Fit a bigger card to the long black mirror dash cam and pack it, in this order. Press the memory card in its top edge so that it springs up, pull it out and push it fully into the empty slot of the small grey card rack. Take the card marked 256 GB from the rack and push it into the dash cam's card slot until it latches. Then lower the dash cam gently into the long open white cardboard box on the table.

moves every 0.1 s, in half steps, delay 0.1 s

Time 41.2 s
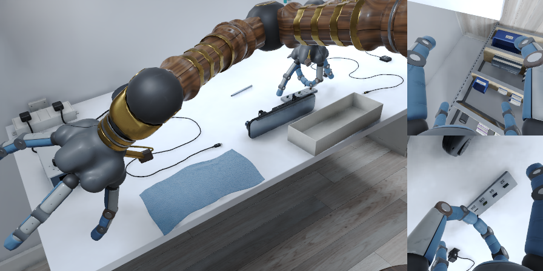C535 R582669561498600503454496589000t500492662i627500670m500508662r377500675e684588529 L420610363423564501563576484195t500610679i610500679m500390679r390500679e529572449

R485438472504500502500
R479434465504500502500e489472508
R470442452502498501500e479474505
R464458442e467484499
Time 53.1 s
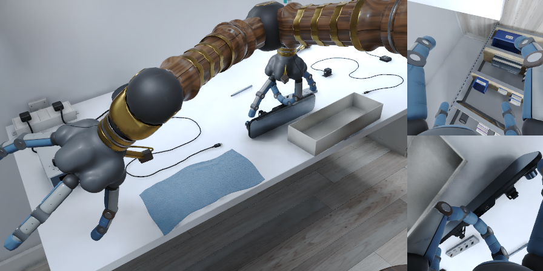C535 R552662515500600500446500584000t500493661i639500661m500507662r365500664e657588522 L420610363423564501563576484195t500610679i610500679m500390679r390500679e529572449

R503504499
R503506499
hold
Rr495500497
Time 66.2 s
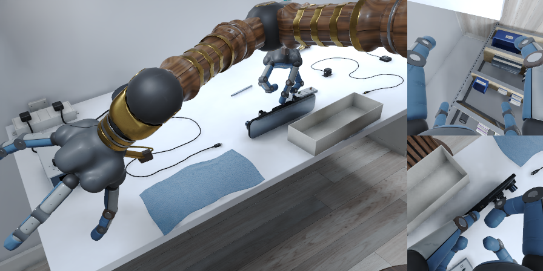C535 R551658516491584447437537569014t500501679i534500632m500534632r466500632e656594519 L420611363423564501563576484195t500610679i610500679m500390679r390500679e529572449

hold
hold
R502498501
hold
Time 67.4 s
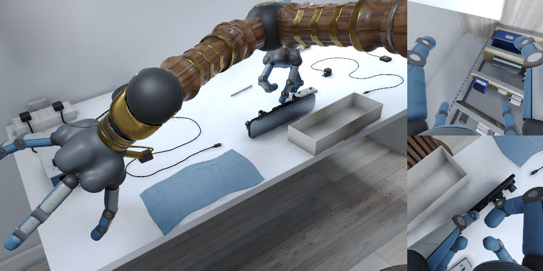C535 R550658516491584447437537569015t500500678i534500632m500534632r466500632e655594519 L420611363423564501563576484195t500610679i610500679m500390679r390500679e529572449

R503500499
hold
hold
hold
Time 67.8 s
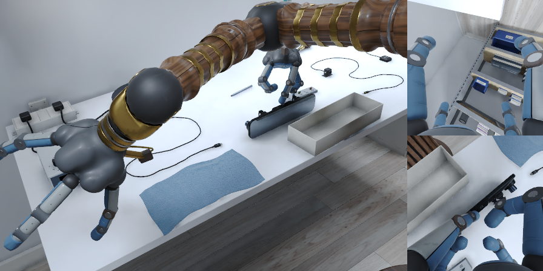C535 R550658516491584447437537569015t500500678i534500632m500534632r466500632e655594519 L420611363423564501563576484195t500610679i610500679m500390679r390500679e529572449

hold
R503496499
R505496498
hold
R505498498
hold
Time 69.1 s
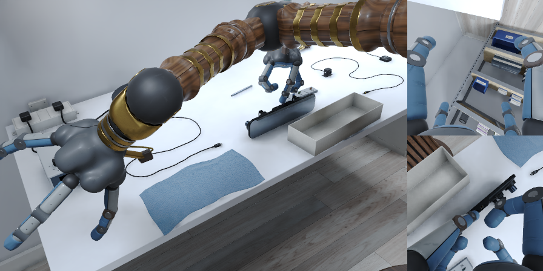C535 R551657516491584447437537569015t500499679i534500632m500534632r466500632e656594519 L420611363423564501563576484195t500610679i610500679m500390679r390500679e529572449

hold
R501500498
Re492492498
hold
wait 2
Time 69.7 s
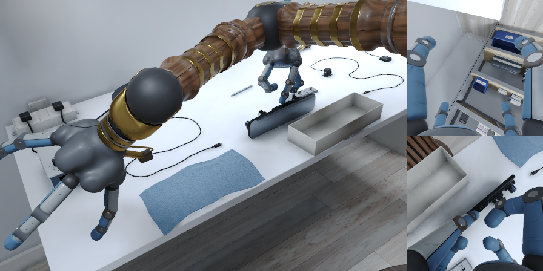C535 R550658516491584447437537569015t500499679i534500632m500534632r466500632e656594519 L420611363423564501563576484195t500610679i610500679m500390679r390500679e529572449

hold
R504500500
hold
R505500498
hold
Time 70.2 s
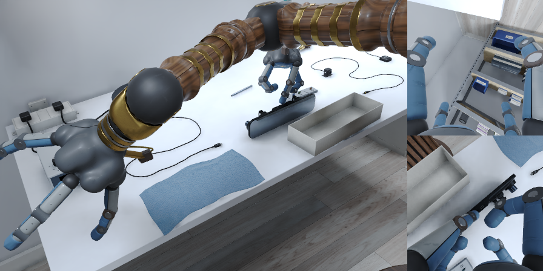C535 R551658516491584447437537569015t500499679i534500632m500534632r466500632e656594519 L420611363423564501563576484195t500610679i610500679m500390679r390500679e529572449

R503500499
hold
Rt500501499
hold
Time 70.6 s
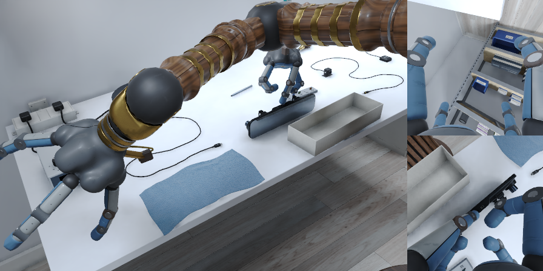C535 R551658516491584447437537569015t500500679i534500632m500534632r466500632e656594519 L420611363423564501563576484195t500610679i610500679m500390679r390500679e529572449

hold
R503500499
hold
R503500499
R503502499
hold
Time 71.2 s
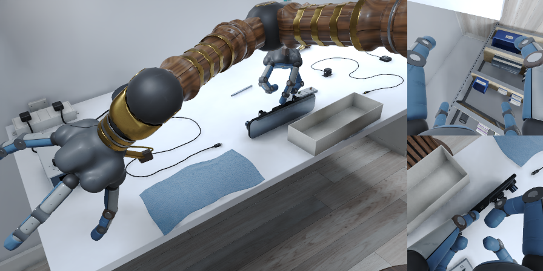C535 R551659516491584447437537569015t500500679i534500632m500534632r466500632e656594519 L420610363423564501563576484195t500610679i610500679m500390679r390500679e529572449

R504502497t500501500
hold
hold
R503502499
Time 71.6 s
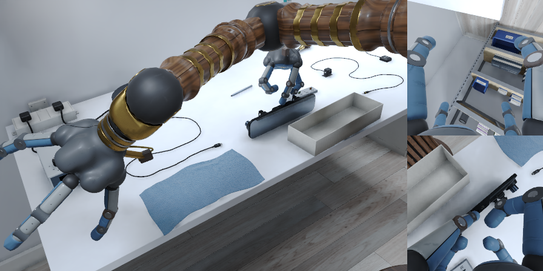C535 R551659516491584447437537569014t500501678i534500632m500534632r466500632e656594519 L420610363423564501563576484195t500610679i610500679m500390679r390500679e529572449

Rt500499500
hold
hold
R503500499
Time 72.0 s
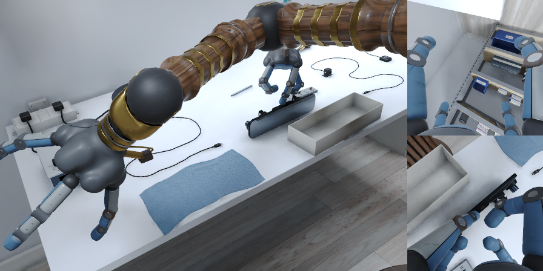C535 R551659516491584447437537569015t500500678i534500632m500534632r466500632e656594519 L420611363423564501563576484195t500610679i610500679m500390679r390500679e529572449

R503498499
R504494497t500500501
R504492497
R503488499
R503486499t500503498
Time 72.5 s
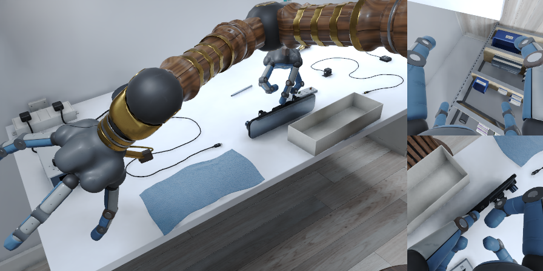C535 R551658516491584447437537569014t500500679i534500632m500534632r466500632e656594519 L420611363423564501563576484195t500610679i610500679m500390679r390500679e529572449

R504482502t500498501
R504480504t500499500
R505478512
R506480514
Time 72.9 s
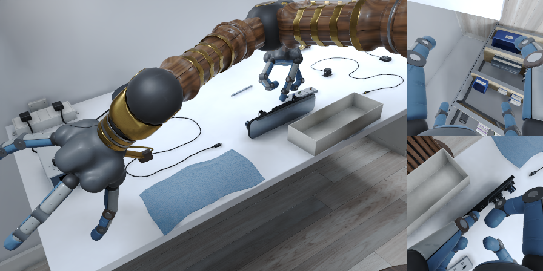C535 R551655517491584447437537569015t500500679i534500632m500534632r466500632e656592520 L420610363423564501563576484195t500610679i610500679m500390679r390500679e529572449

R506482514
R506488510
R505492507
R504496504
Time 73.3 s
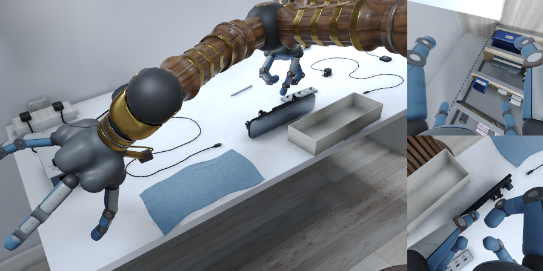C535 R552652520491584447437537569015t500500679i534500632m500534632r466500632e656591521 L420610363423564501563576484195t500610679i610500679m500390679r390500679e529572449

hold
hold
hold
R504496496506506501500
R508494493515512501500
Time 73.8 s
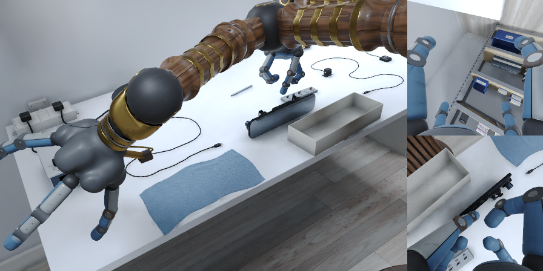C535 R552651520491585448438536569015t500500679i534500632m500534632r466500632e658591521 L420611363423564501563576484195t500610679i610500679m500390679r390500679e529572449

R512492490521516502500e543500517
R512488488527518504500
R512488488529520505500
R512490486526520506500
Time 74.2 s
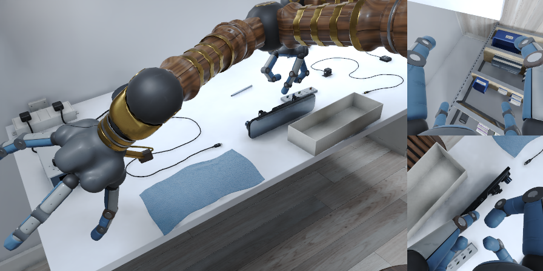C535 R554650519484592465447521582015t500500679i534500632m500534632r466500632e669592525 L420610363423564501563576484195t500610679i610500679m500390679r390500679e529572449

R511492487526520506500
R512492488525522508500
R513492487526522511500
R513490487526520511500
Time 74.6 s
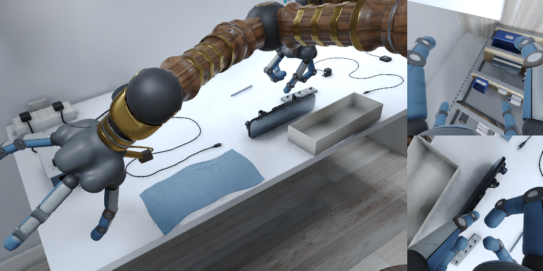C535 R555649517475596488461501592015t500500679i534500632m500534632r466500632e678594526 L420611363424564501563576484195t500610679i610500679m500390679r390500679e529572449

R511492487524520510500e521504502
R510492489521518511500e517504502
R509494491518514509500e512506499
R507496495513510506500e505506498
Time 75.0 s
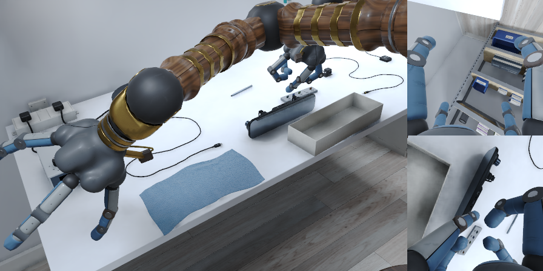C535 R557647515467594509475482595015t500500679i534500632m500534632r466500632e682595526 L420611363424564501563576484195t500610679i610500679m500390679r390500679e529572449

hold
hold
R503498499500500500500
hold
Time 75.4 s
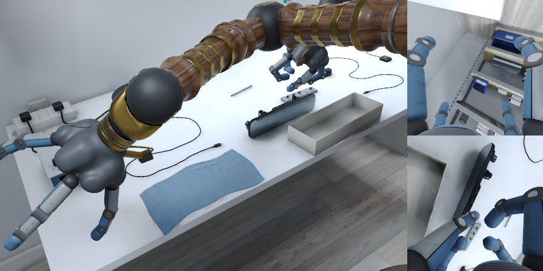C535 R557647515466593514479478595015t500500679i534500632m500534632r466500632e683595526 L420611363424564501563576484195t500610679i610500679m500390679r390500679e529572449

hold
R500502500495494497500
R496506503487488494500
R494508504480484490500
R491510504475482488500
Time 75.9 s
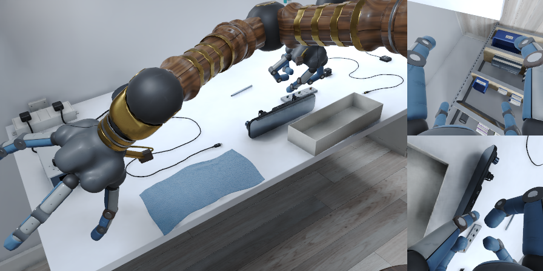C535 R556648515468595506472484595015t500500679i534500632m500534632r466500632e680594526 L420610363423564501563576484195t500610679i610500679m500390679r390500679e529572449

R490510506474480489500
R490510506473478491500
R493510505472478493500e462492495
R491512504472478493500
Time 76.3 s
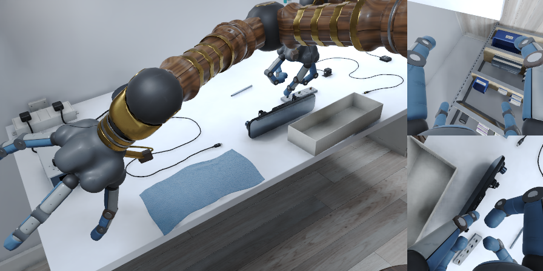C535 R554651516477596482457507590015t500500679i534500632m500534632r466500632e673593525 L420611363423564501563576484195t500610679i610500679m500390679r390500679e529572449

R490512506474478494500
R491512504473480496500
R494510504475482496500
R495510502479484498500
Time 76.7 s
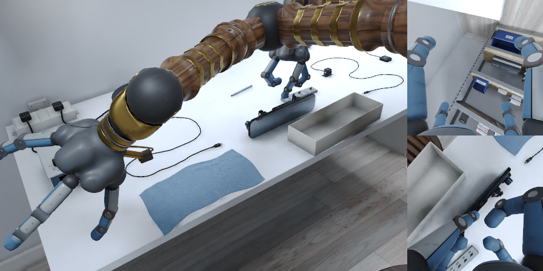C535 R552653516486590459444527578015t500500679i534500632m500534632r466500632e663593522 L420611363424564501563576484195t500610679i610500679m500390679r390500679e529572449

R497508501485490499500
R499506502492494498500
R502502501494496499500
R500504500496498500500
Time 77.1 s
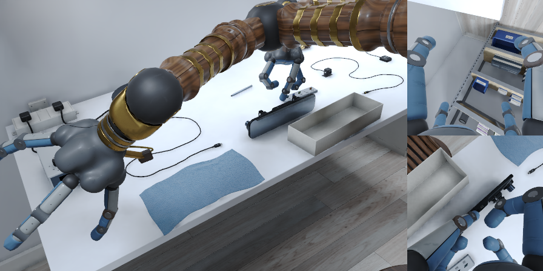C535 R551655516491585449438535570015t500500679i534500632m500534632r466500632e657592520 L420611363423564501563576484195t500610679i610500679m500390679r390500679e529572449

R500510500498498499500
R503512499
R503506499500500500500
hold
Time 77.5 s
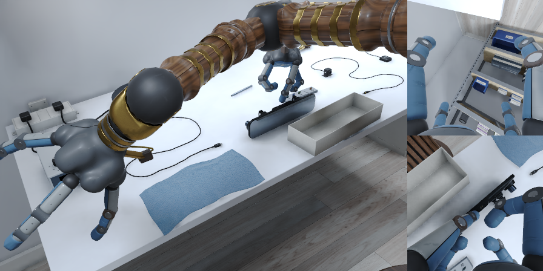C535 R551658516492584447438537569015t500500679i534500632m500534632r466500632e656593519 L420611363424564501563576484195t500610679i610500679m500390679r390500679e529572449

hold
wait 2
R504498497
hold
hold
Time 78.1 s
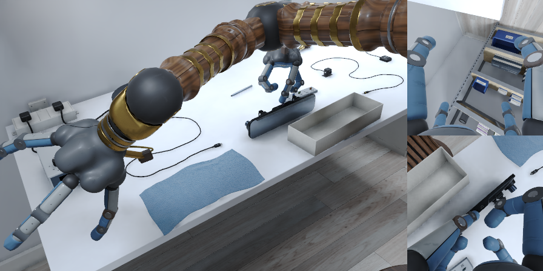C535 R551657516491584447438537569015t500500679i534500632m500534632r466500632e656593519 L420611363423564501563576484195t500610679i610500679m500390679r390500679e529572449

hold
hold
R502498501
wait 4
R504500497
hold
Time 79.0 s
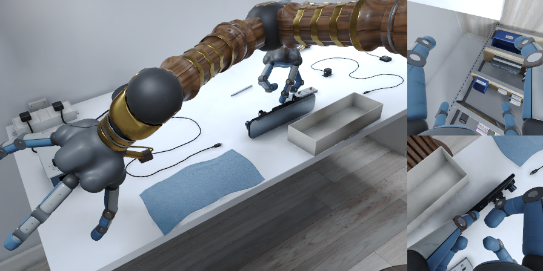C535 R551658516491584447438537569015t500500679i534500632m500534632r466500632e656593519 L420611363423564501563576484195t500610679i610500679m500390679r390500679e529572449

R503502499
hold
hold
R504500497
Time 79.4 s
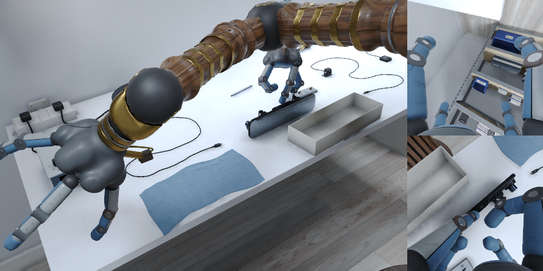C535 R551658516491584447438537569015t500500679i534500632m500534632r466500632e656593519 L420611363423564501563576484195t500610679i610500679m500390679r390500679e529572449

hold
hold
hold
R503500499
hold
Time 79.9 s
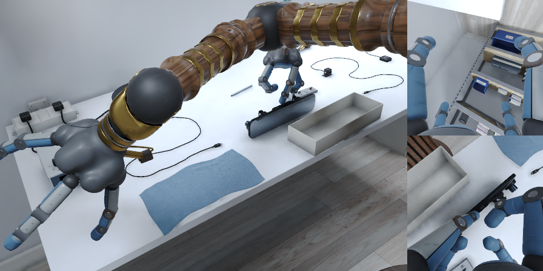C535 R551658516491584447438537569015t500500679i534500632m500534632r466500632e656593519 L420611363423564501563576484195t500610679i610500679m500390679r390500679e529572449

R503500499
R503502499
hold
hold
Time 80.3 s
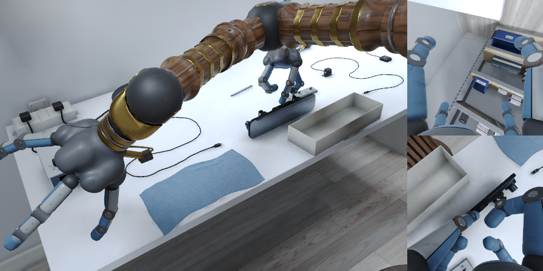C535 R551659516491584447438537569015t500500679i534500632m500534632r466500632e656593519 L420611363423564501563576484195t500610679i610500679m500390679r390500679e529572449

R503500499
R503502499
hold
hold
hold
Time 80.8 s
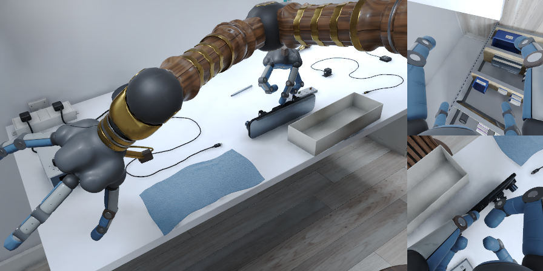C535 R551659516491584447438537569015t500500679i534500632m500534632r466500632e656594519 L420610363423564501563576484195t500610679i610500679m500390679r390500679e529572449

R505502498
hold
R504504500t500499500
hold
hold
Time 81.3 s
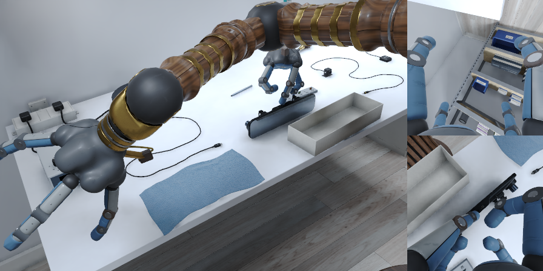C535 R551659516491584447438537569015t500500679i534500632m500534632r466500632e656594519 L420610363423564501563576484195t500610679i610500679m500390679r390500679e529572449

R504504497
hold
Rt500501500
R505504498
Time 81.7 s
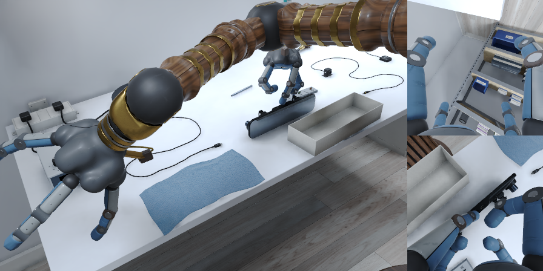C535 R551659516491584447438537569015t500500678i534500632m500534632r466500632e656594519 L420610363423564501563576484195t500610679i610500679m500390679r390500679e530572449

Rt500500501
hold
hold
R505502498t500497501
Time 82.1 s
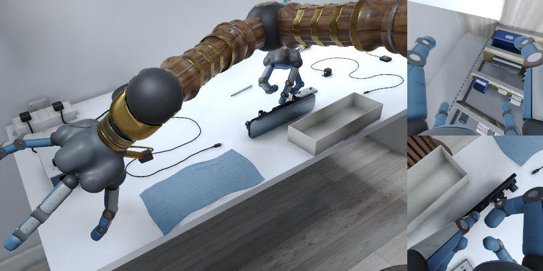C535 R551659516491584447438537569013t500501679i534500632m500534632r466500632e656594519 L420611363423564501563576484195t500610679i610500679m500390679r390500679e529572449

R505498498t500498501
R503496499t500496501
R503494499t500497501
R504492497t500499500
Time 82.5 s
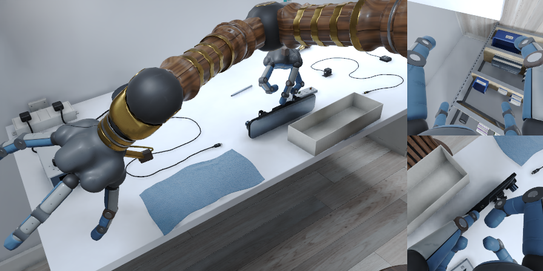C535 R551659516491584447438537569016t500499679i534500632m500534632r466500632e656594519 L420611363423564501563576484195t500610679i610500679m500390679r390500679e529572449

R504492497
Rt500501499
hold
Rt500501500
hold
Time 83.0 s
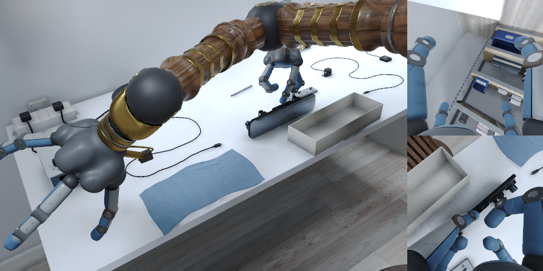C535 R551658516491584447438537569015t500499678i534500632m500534632r466500632e656594519 L420610363423564501563576484195t500610679i610500679m500390679r390500679e529572449

hold
hold
R502498501
hold
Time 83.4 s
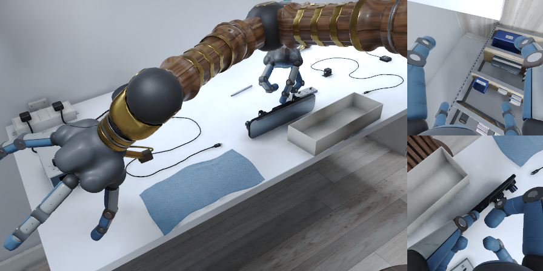C535 R551658516491584447438537569015t500500679i534500632m500534632r466500632e656593519 L420610363423564501563576484195t500610679i610500679m500390679r390500679e529572449

R503498499
hold
R503500499
R503502499e491492500
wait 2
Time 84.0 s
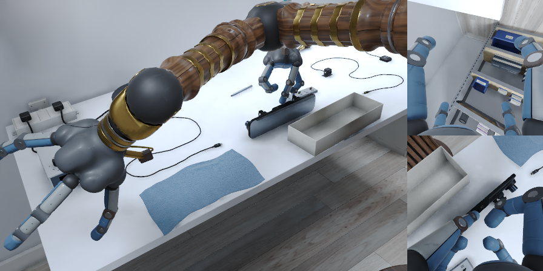C535 R551658516492584447438537569015t500500679i534500632m500534632r466500632e656593520 L420611363423564501563576484195t500610679i610500679m500390679r390500679e529572449

hold
hold
R502498501
hold
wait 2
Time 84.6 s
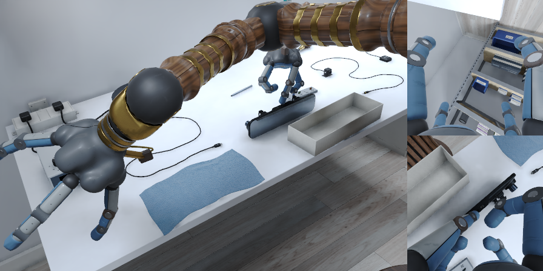C535 R551658516491584447438537569015t500500679i534500632m500534632r466500632e656593520 L420611363423564501563576484195t500610679i610500679m500390679r390500679e529572449

hold
R505480498504502502500
R508464497511506501500
R511464496519514503500
R513476493525518504500
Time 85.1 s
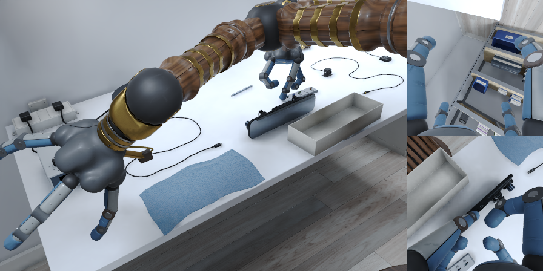C535 R551653516488588455442530575015t500500679i534500632m500534632r466500632e662592522 L420611363423564501563576484195t500610679i610500679m500390679r390500679e529572449

R515484492529520505500
R514486494529522505500
R514488494528522507500e540496513
R514486494527522509500e537494512
